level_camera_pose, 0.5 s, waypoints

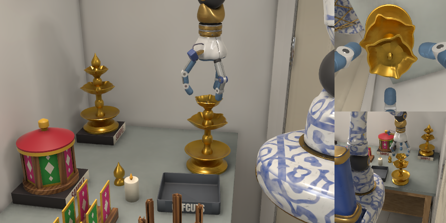R 106 321 991, -1 100 2, -45 -2 89, 81, tips 0 -49 147, 42 24 146, -43 25 147. Base. Camera 555, -1 36 93, 100 2 0
R526580498499600502455498589081t500500500i500500500m500500500 B500500500

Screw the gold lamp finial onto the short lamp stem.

R513578492475596515434472569060t500512499i488494499m512494499
